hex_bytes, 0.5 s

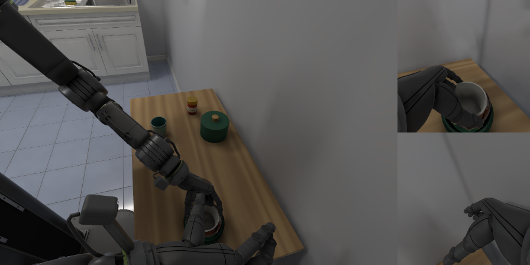R 53 260 96, 47 40 79, 87 -10 -48, 81, tips 13 -10 103, 18 89 104, 3 90 105, -11 90 102, -24 88 86. L 30 481 175, 14 78 -61, -97 0 -23, 49, tips 14 3 104, 13 -80 105, 6 -38 53, -9 -36 47, -18 -35 43. Camera 543, 2 72 69, 100 -3 0

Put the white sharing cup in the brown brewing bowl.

80080080080080080000080080080080080080080080080080080080080080080084480774680F7FB7E83F58078667F080877C7F280080084180281082B808819833
